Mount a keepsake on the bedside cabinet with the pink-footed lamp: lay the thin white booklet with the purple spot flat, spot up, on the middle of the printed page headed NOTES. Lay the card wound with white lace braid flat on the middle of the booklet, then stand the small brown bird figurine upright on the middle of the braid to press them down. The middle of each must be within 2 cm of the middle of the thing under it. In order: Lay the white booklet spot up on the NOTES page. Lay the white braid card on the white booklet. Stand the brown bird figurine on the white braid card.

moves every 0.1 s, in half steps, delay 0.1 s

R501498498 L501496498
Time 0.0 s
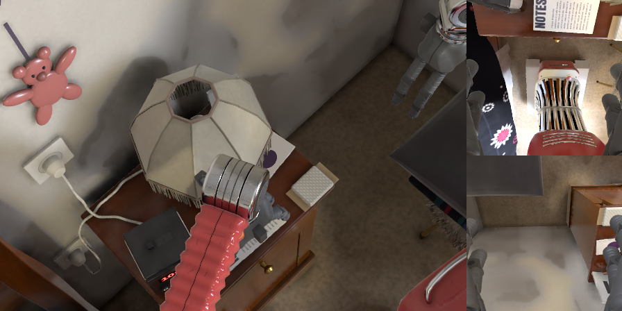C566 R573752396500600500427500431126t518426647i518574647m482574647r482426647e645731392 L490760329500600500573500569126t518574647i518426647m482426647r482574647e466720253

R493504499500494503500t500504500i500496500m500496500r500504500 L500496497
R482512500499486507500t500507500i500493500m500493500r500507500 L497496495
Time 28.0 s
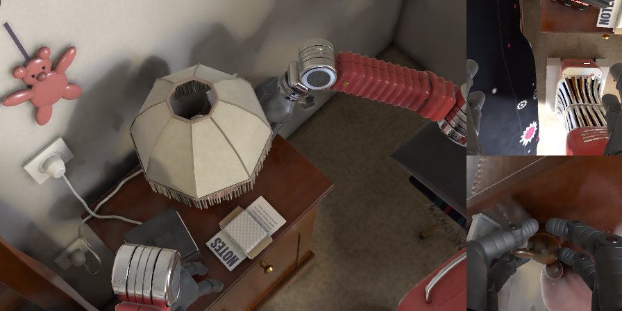C566 R488810404438577483526500403002t518489643i518507641m482521646r482478646e600793399 L463757299500600500573500569126t518574647i518426647m482426647r482574647e457729224

R510482501i500499500
R515472505t500499500i500501500m500484494
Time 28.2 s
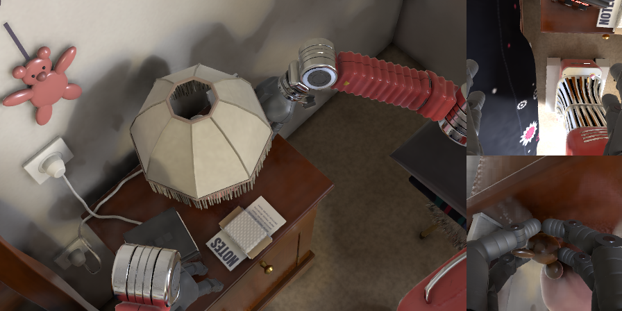C566 R488809404438577483526500403000t518490643i518506641m482521646r482478646e600793400 L463757299500600500573500569126t518574647i518426647m482426647r482574647e457729224

R517470504i500502501m500485495r500515495
R511478502
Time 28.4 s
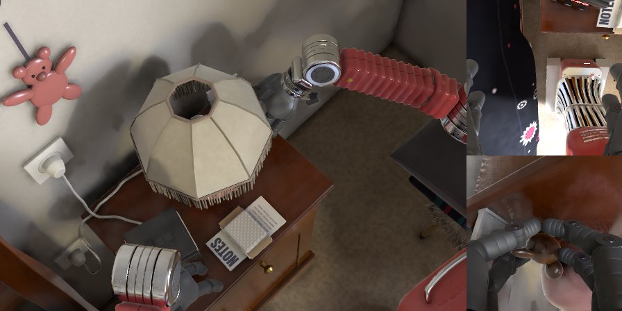C566 R490806405438577484526500403002t518489643i518506641m482521646r482478646e602791400 L463757299500600500573500569126t518574647i518426647m482426647r482574647e457729224

Ri500501500m500484494
Rt500501500i500499499r500516494
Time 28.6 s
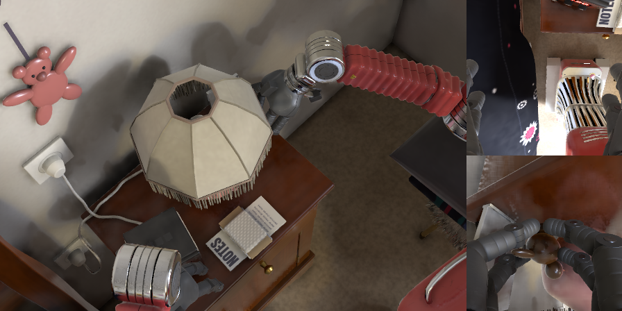C566 R491805405438577483526500403003t518489643i518507642m482521646r482478646e602791400 L463757299500600500573500569126t518574647i518426647m482426647r482574647e457729224

Rm500483494r500517494
hold
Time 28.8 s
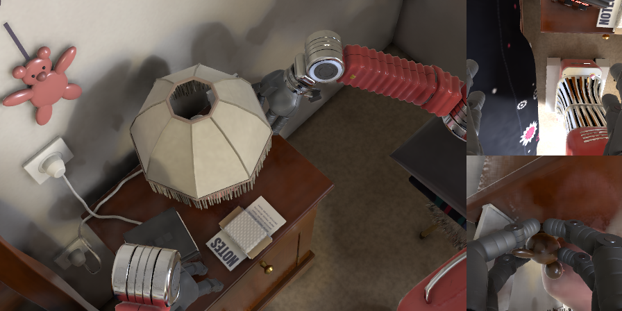C566 R491805405438577483526500403002t518489643i518507641m482521646r482478646e602791400 L463757299500600500573500569126t518574647i518426647m482426647r482574647e457729224

R504496495
R516492485500504500500m500484494r500516494
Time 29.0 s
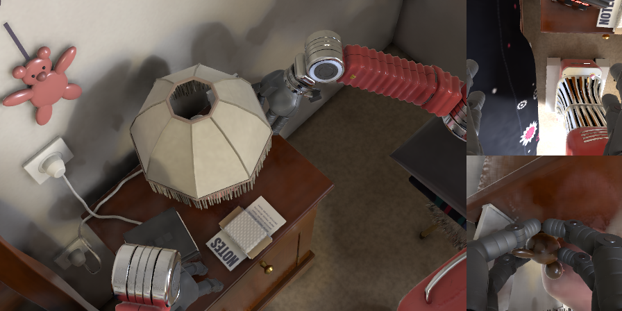C566 R491805404438577483526500403001t518490643i518506641m482521646r482478646e602791400 L463757299500600500573500569126t518574647i518426647m482426647r482574647e457729224

R533488471500510500500t500499500
R552480452502516501500i500500501r500516495
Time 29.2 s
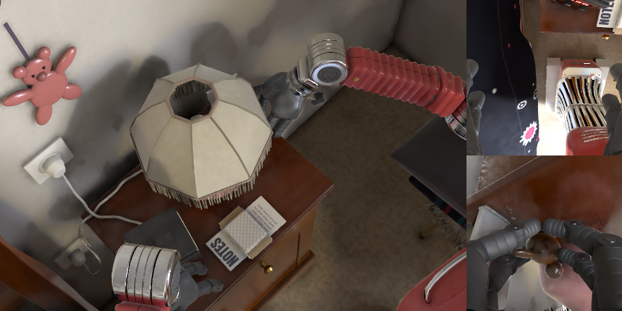C566 R494804401438577486522500402001t518490643i518506641m482521646r482478646e606792401 L463757299500600500573500569126t518574647i518426647m482426647r482574647e457729224

R560476436502522501500
R553480417500522500500
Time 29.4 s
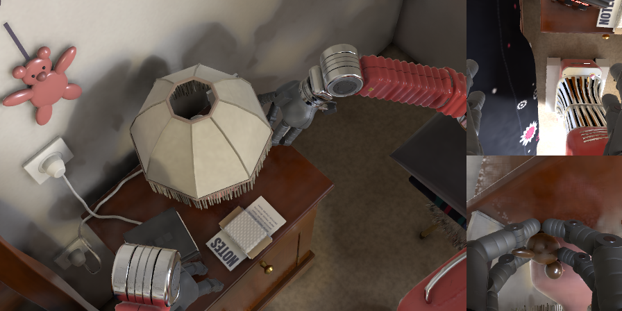C566 R499803397436577490517501401002t518489643i518506642m482521646r482478646e609792401 L463757299500600500573500569126t518574647i518426647m482426647r482574647e457729224

R538484404498522499500t500501500i500499499r500517494
R522488398498522499500e492492501
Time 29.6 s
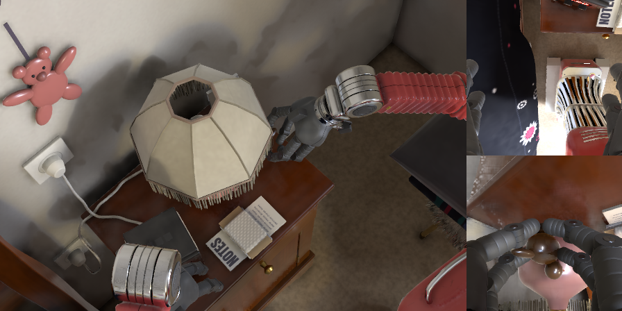C566 R505801385436577497506500400002t518489643i518506642m482521646r482478646e614792402 L463757299500600500573500569126t518574647i518426647m482426647r482574647e457729224

R510488393500522500500
R496490394500520500500i500501500
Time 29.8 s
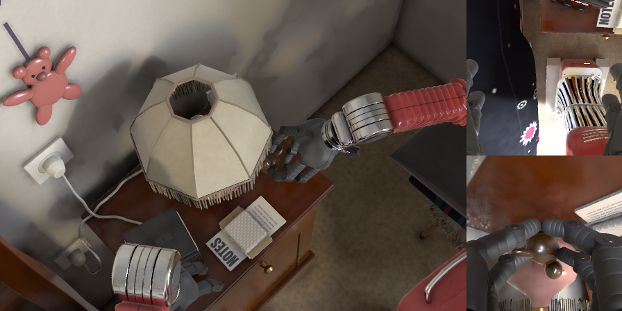C566 R506800377436577501499501400000t518490643i518506641m482521646r482478646e613791402 L463757299500600500573500569126t518574647i518426647m482426647r482574647e457729224

R479494395498520499500t500499500r500516495
R460498402498522499500i500502501m500485495r500515495
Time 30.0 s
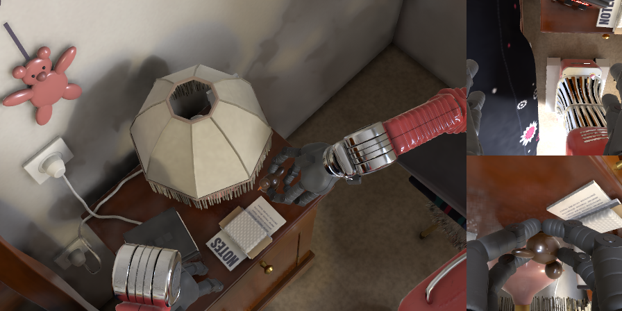C566 R504800363436577507490501401001t518490643i518506641m482521646r482478646e602790400 L463757299500600500573500569126t518574647i518426647m482426647r482574647e457729224

R447500412499524502500
R448506432499520502500i500500501m500484494r500516494
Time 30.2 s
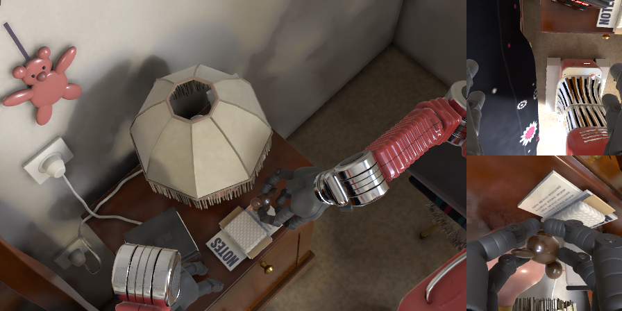C566 R498800353437577512481500402002t518489643i518507642m482521646r482478646e589790396 L463757299500600500573500569126t518574647i518426647m482426647r482574647e457729224

R458514451500514500500t500501500i500499500r500517494
R475516473500508500500e466502481
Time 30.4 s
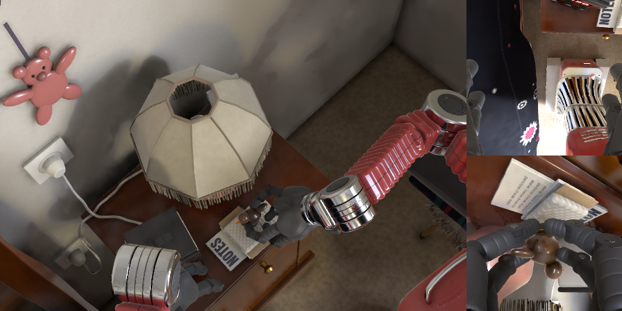C566 R493802348438577516475500403002t518489643i518507642m482521646r482478646e581790392 L463757299500600500573500569126t518574647i518426647m482426647r482574647e457729224

R492514491i500499499
R501508498
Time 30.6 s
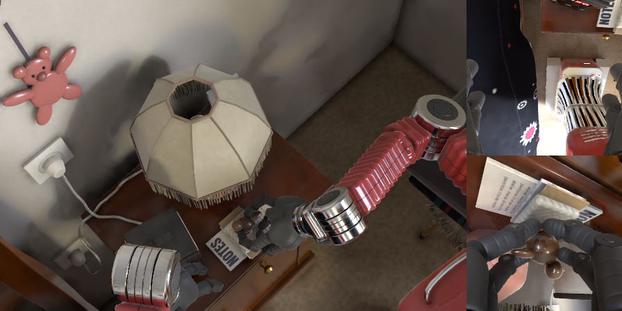C566 R492803347438577517474500403001t518490643i518506642m482521646r482478646e580790392 L463757299500600500573500569126t518574647i518426647m482426647r482574647e457729224

Rt500499500i500501500r500516495
Rm500485495r500515495
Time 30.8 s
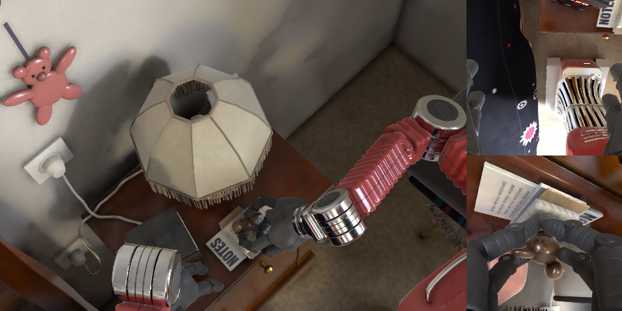C566 R492804347438577516474500403001t518490643i518506641m482521646r482478646e581791392 L463757299500600500573500569126t518574647i518426647m482426647r482574647e457729224

hold
hold
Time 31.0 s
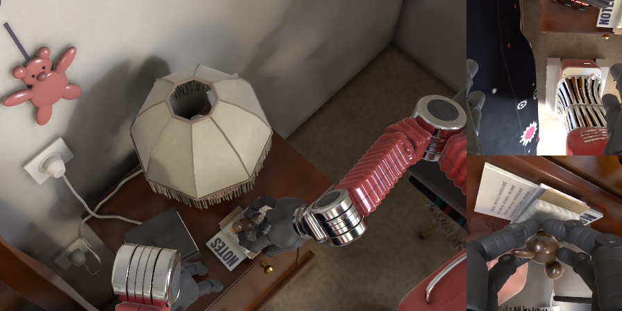C566 R492804347438577516474500403002t518489643i518507642m482521646r482478646e581791392 L463757299500600500573500569126t518574647i518426647m482426647r482574647e457729224

Rt500495501i500506502m500491497r500509497
Rt500487503i500516504m500502499r500499499
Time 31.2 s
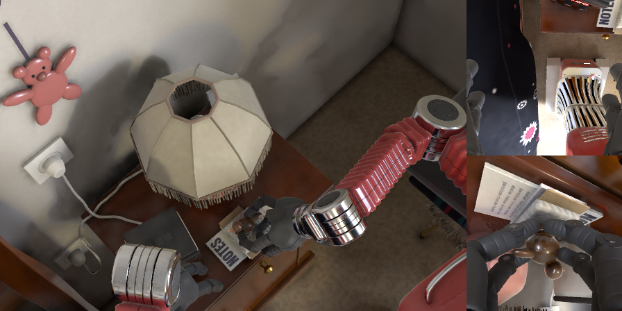C566 R492804347438577516474500403005t518488643i518508642m482521646r482478646e581791392 L463757299500600500573500569126t518574647i518426647m482426647r482574647e457729224

Rt500482503i500522504m500509500r500492500
Rt500486502i500518503m500510500r500491500
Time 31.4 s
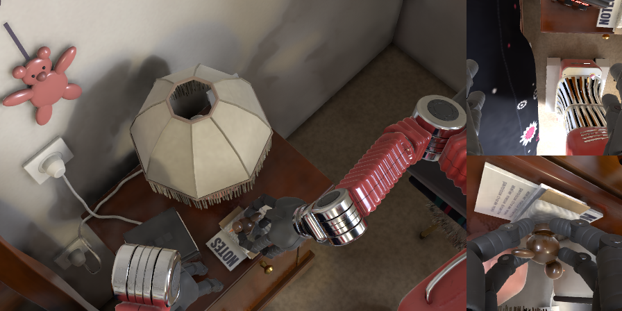C566 R492804347438577516474500403021t518480645i518517644m482523646r482477646e581791392 L463757299500600500573500569126t518574647i518426647m482426647r482574647e457729224

Rr500492501
Rm500503501r500496501
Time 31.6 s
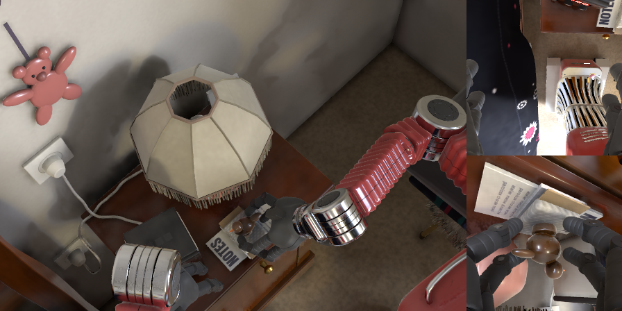C566 R492804347438577516474500403043t518470646i518529646m482530646r482470646e581791392 L463757299500600500573500569126t518574647i518426647m482426647r482574647e457729224

Rm500501500r500499500
R501496498
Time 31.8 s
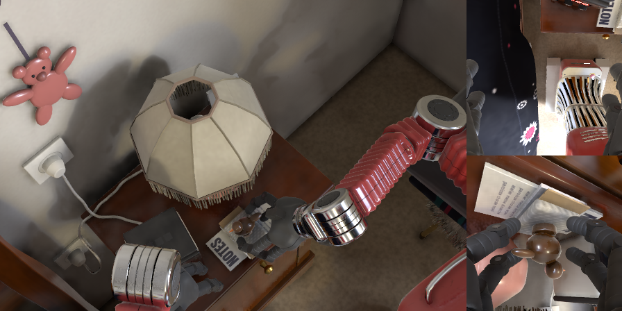C566 R492804347438577516474500403045t518469646i518530646m482531647r482468647e581791392 L463757299500600500573500569126t518574647i518426647m482426647r482574647e457729224

R508488497
R518478494
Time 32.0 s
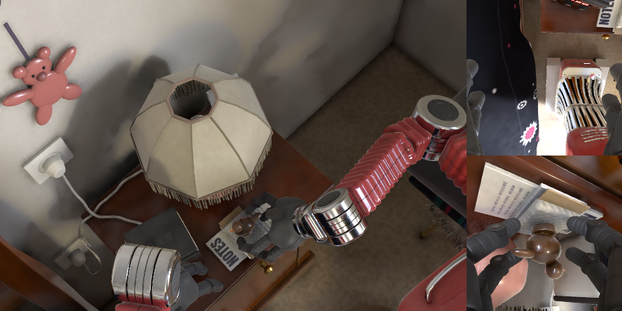C566 R493803347438577516474500403045t518469646i518531646m482531646r482469646e581791392 L463757299500600500573500569126t518574647i518426647m482426647r482574647e457729224

R528468492
R535462490
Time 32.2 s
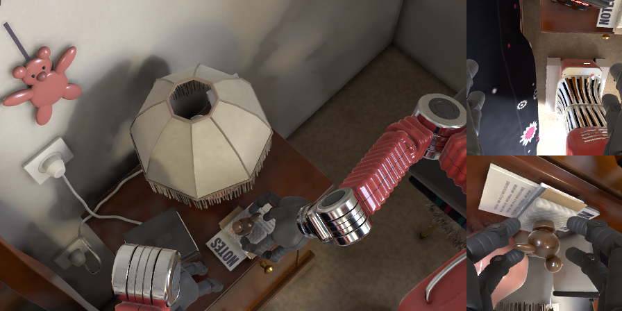C566 R496801346438577516474500403045t518469646i518531646m482531646r482469646e581789392 L463757299500600500573500569126t518574647i518426647m482426647r482574647e457729224

R550454488
R561450484
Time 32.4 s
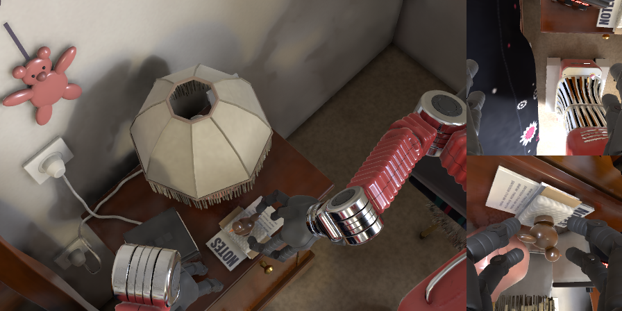C566 R499797345438577516474500403045t518469646i518531646m482531646r482469646e581788393 L463757299500600500573500569126t518574647i518426647m482426647r482574647e457729224

R563450483
R557458483e512454513
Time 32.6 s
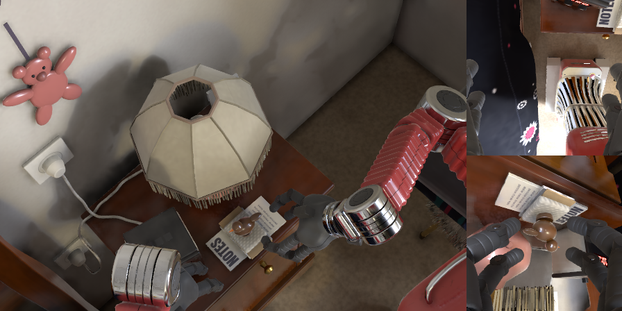C566 R507791343438576516474500403045t518469646i518531646m482531646r482469646e583785394 L463757299500600500573500569126t518574647i518426647m482426647r482574647e457729224

R546466487e518444516
R532474491e513456509
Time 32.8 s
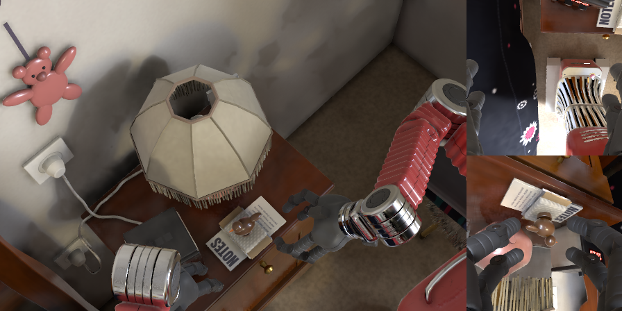C566 R512787342438576517474500403045t518469646i518531646m482531646r482469646e585778396 L463757299500600500573500569126t518574647i518426647m482426647r482574647e457729224

R515486495
hold
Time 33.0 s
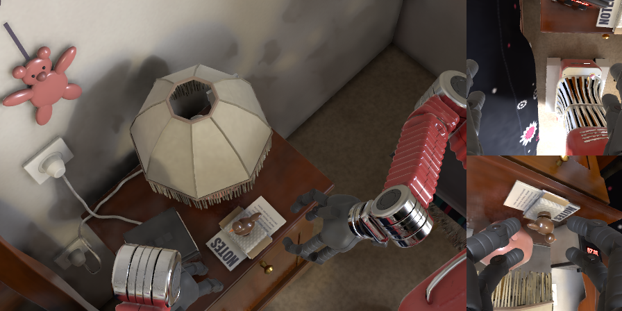C566 R514786341438577517474500403045t518469646i518531646m482531646r482469646e585776396 L463757299500600500573500569126t518574647i518426647m482426647r482574647e457729224

hold
R501496498
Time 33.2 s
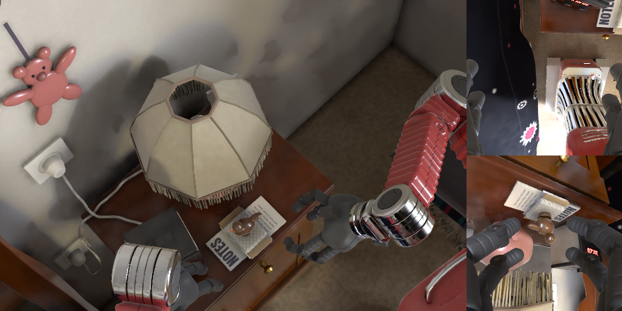C566 R514786341438577516474500403045t518469646i518531646m482531646r482469646e585776396 L463757299500600500573500569126t518574647i518426647m482426647r482574647e457729224

hold
hold
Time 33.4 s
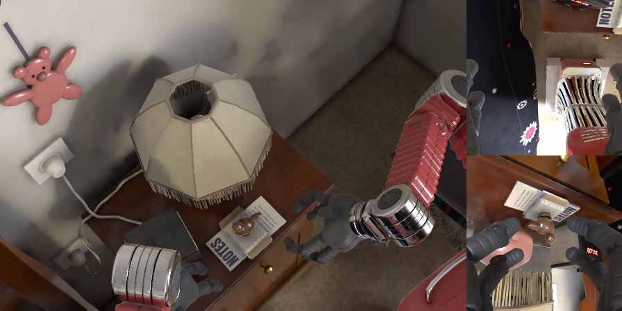C566 R514786341438577516474500403045t518469646i518531646m482531646r482469646e585776396 L463757299500600500573500569126t518574647i518426647m482426647r482574647e457729224

hold
hold
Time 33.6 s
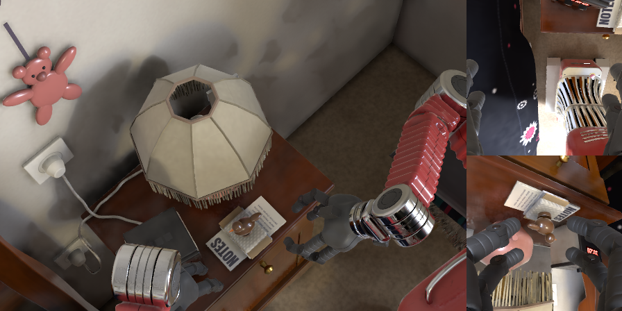C566 R514786341438577516474500403045t518469646i518531646m482531646r482469646e585776396 L463757299500600500573500569126t518574647i518426647m482426647r482574647e457729224

hold
hold
